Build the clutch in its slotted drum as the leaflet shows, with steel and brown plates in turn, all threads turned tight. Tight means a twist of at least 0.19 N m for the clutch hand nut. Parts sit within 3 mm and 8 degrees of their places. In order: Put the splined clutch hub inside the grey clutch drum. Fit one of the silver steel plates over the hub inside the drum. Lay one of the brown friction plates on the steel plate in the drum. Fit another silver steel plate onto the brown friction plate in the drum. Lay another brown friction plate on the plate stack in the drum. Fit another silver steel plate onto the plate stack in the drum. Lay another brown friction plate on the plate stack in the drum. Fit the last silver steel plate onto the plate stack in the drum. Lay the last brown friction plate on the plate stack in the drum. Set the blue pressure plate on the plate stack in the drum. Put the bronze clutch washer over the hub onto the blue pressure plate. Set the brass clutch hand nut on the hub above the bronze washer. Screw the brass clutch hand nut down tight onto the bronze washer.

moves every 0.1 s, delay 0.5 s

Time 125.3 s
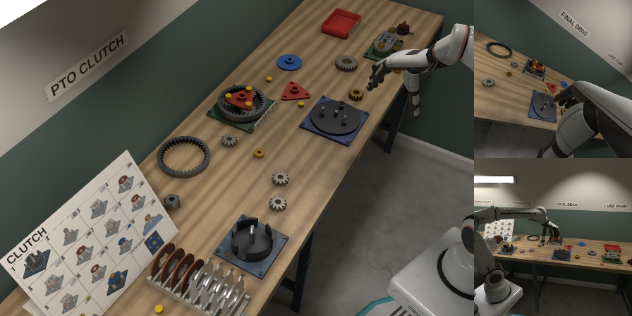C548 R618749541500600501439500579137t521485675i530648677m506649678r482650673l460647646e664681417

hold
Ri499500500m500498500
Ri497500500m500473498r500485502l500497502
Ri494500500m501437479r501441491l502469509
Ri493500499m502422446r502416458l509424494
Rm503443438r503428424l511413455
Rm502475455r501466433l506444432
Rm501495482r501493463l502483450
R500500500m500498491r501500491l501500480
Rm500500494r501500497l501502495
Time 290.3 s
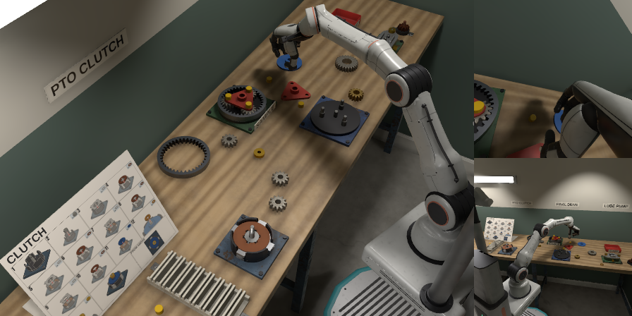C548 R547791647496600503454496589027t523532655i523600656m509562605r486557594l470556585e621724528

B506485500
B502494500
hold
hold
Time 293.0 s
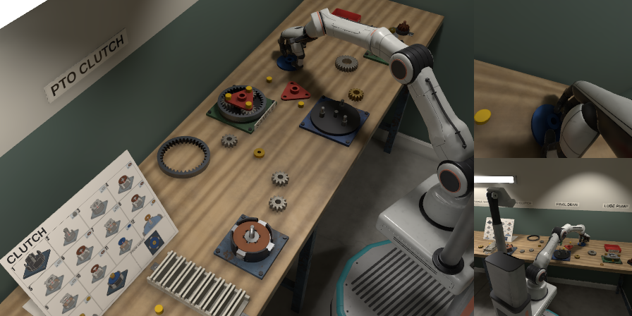C548 R557813675496600503455496589027t523533654i523600656m509562605r486557594l470556585e631731559

Rt500499501i500495500
Ri500495500
Rt500502501i500499500
Rt501508499i501495498m500500499r500500498l500500498
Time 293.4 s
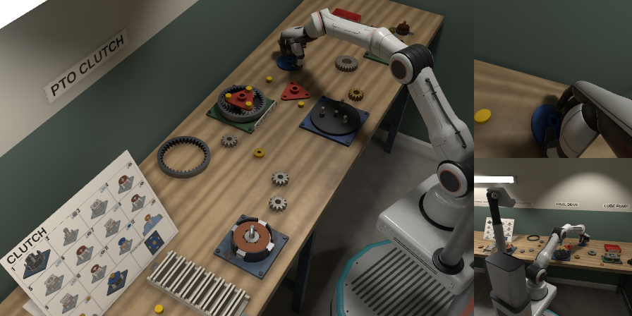C548 R557813675496600503455496589020t524537654i524595656m509562605r486557594l470556585e631731559

Rt501514496i502490495m500500496r500500496l500500496
R501501499t502517495i503486493m500500495r500500496l501500496
R501500499m500500495r500500496l501501496
R501498499t502516495i502485493m500500495r500500496l501501496
R501497500m500500496r500500496
R501495500m500500496r500501496l500501497
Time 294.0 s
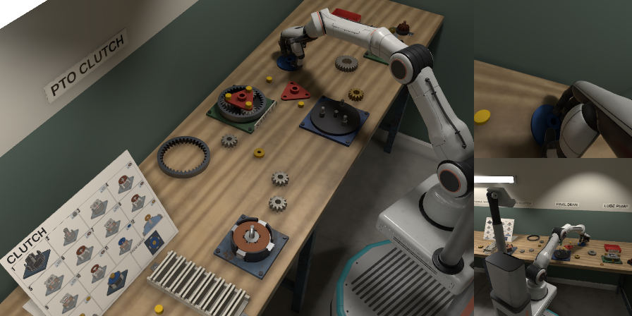C548 R556813675496600503455496589018t524537654i525590657m509561605r486557593l470556584e631731560

R501490500m500500496r500501496l500501497
R501484499
R500475499m500500496r500501496l500501497
R500467499
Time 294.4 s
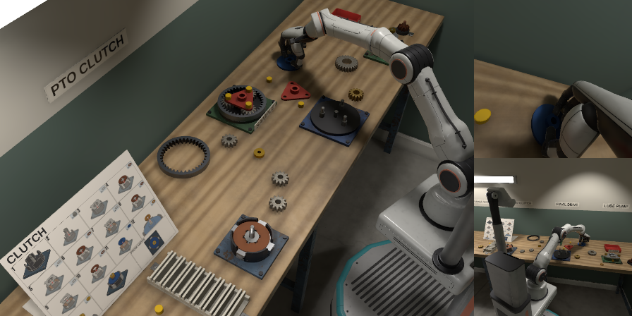C548 R557814675496600503455496589015t524539654i525589656m509562598r486557588l470557579e631731559

R500460499m500501497r499502498l500501498
R500457496500499500500
R498457485500496500500m500502498r499502499
R496460472500492500500
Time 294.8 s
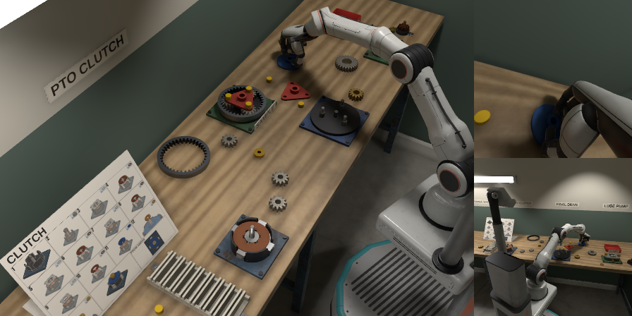C548 R557811675496600503455496589015t524539654i525589656m509562593r486557583l470558575e631731559

R493475458499489500500r500502499l500500499
R491490450499487500500
R490498447499485499500
R491498446499485500500
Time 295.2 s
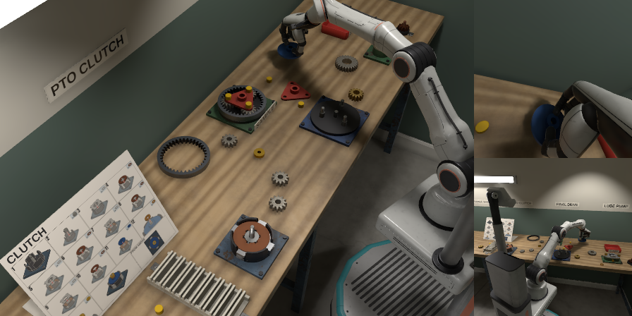C548 R556796675496600503454495589016t524539654i525589656m509562590r486559581l469559573e632728557

R491497446499485500500
R491498446499485500500
R490498446499485500500
R491498446498485500500
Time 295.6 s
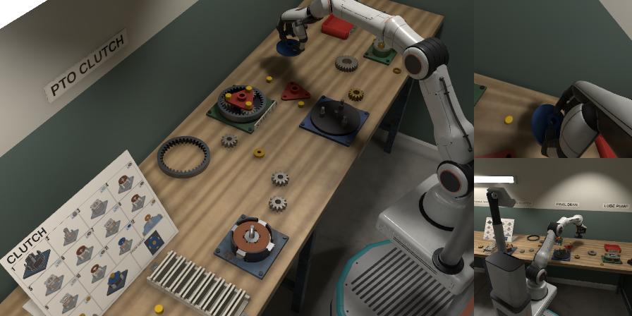C548 R553786658496600503441495581016t524539654i525589656m509564589r486561580l469559572e636717547

R491497447498485500500
R490498447498485500500
R490498446498485501500
R491498446498485501500
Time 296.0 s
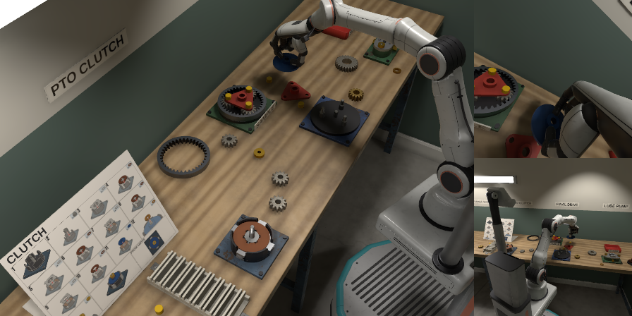C548 R548786635496600503425495566016t524539654i525589656m509564589r486561580l468559572e641708534

R491498447499485500500
R491498447499485500500
R490498446498485500500
R491497447498485500500
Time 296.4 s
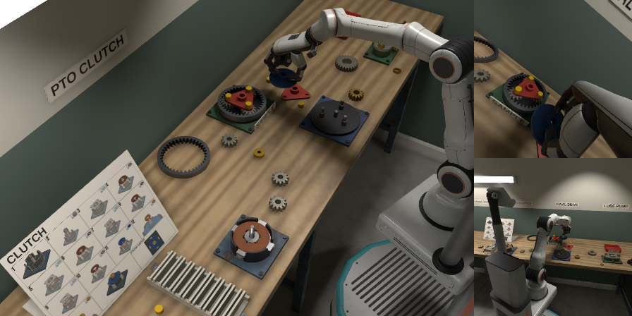C548 R544786612496600502412496547016t524539654i525589656m509564589r486561580l468559572e645702525

R491498446498485500500
R491498446498485500500
R490498447499486500500
R491498446498485500500
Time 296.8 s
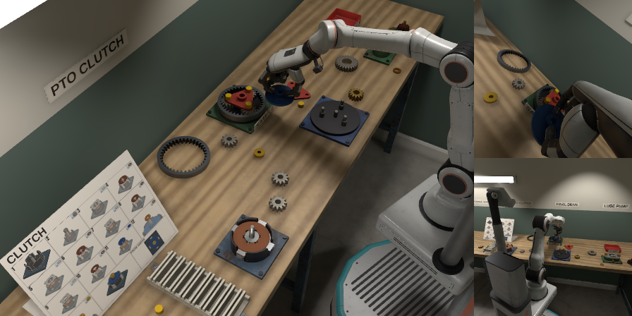C548 R539786589496600501404495526016t524539654i525589656m509564589r486561580l468559572e648699517

R491498446498485500500
R491497447499485500500
R491498446499485500500
R491498446498486501500
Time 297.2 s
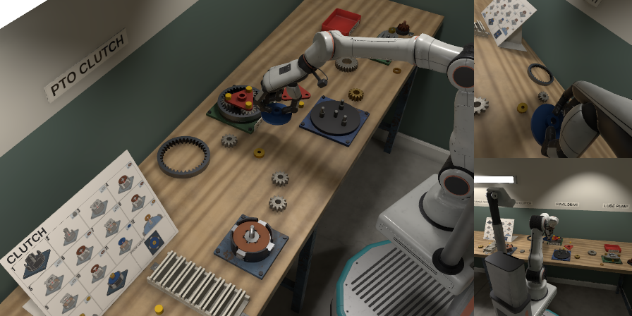C548 R534786566496600500400496504016t524539654i525589656m509564589r486561580l468559572e650698511

R491498446498486501500
R491498447499485500500
R491498447499485500500
R491498447498485500500
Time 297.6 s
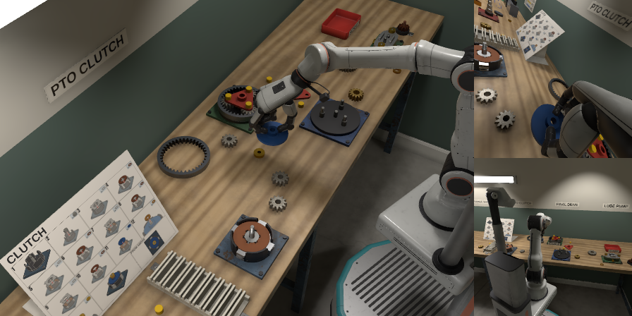C548 R529786543497600499402497482016t524539654i525589656m509564589r486561580l468559572e651697508

R491497448498486500500
R491498446498485500500
R491498447499486501500
R491498447499486501500
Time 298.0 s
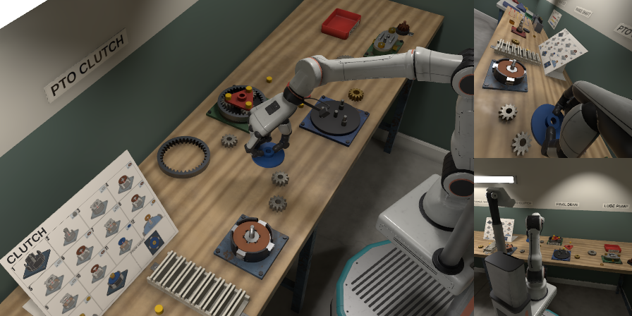C548 R524786519497600498408497461016t524539654i525589656m509564589r486561580l468559572e648698505

R491498448499486500500
R491498450498486500500
R492498454498487500500
R493498459499489500500i503485494
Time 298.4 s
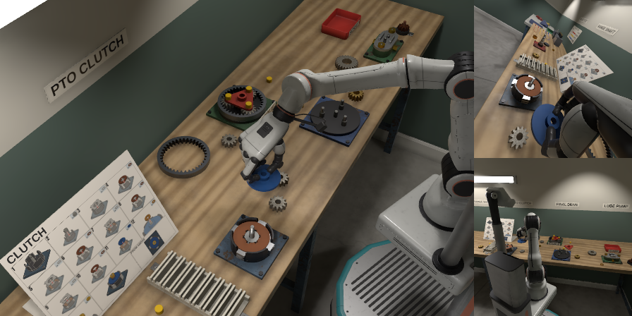C548 R520786496498600497419497441016t524539654i525589656m509564589r486561580l468559572e643699503

R495498468499491501500
R496498476498494501500
R498497487498497500500
R500498496499499500500
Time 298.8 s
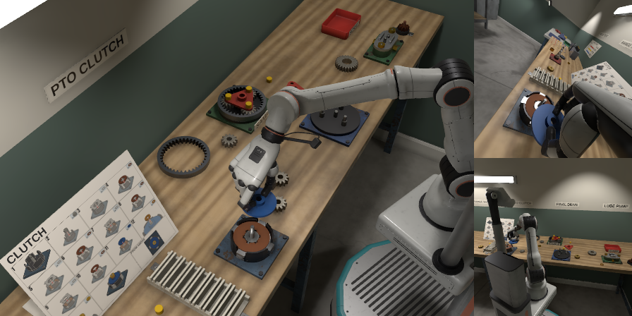C548 R515786473499600497434497425016t524539654i525589656m509564589r486561580l468559572e634702500

hold
R501497500
hold
hold
